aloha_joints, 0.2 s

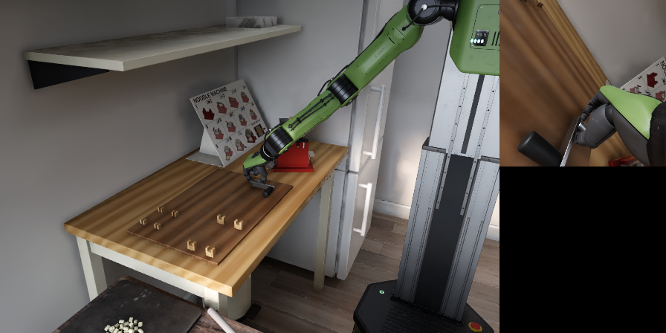R joints 2 39 59 -72 72, 300 -602 846, -33 -2 -94, 10 -100 -1, 13, tips 15 28 125, 15 68 125, 6 43 74, -10 40 66. Torso joints 879. Base. Camera 1365 46 1467, -77 -49 -41, -54 84 0
[0.036, 0.688, 1.024, -1.257, 1.260, 0.14, 0.015, 0.028, 0.125, 0.015, 0.068, 0.125, 0.006, 0.043, 0.074, -0.010, 0.040, 0.066, 0.879, 0.000, 0.000, 0.000]

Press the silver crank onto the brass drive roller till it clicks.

[0.036, 0.688, 1.024, -1.257, 1.260, 0.08, 0.015, 0.031, 0.125, 0.015, 0.064, 0.125, 0.006, 0.043, 0.075, -0.010, 0.040, 0.067, 0.879, 0.000, 0.000, 0.000]
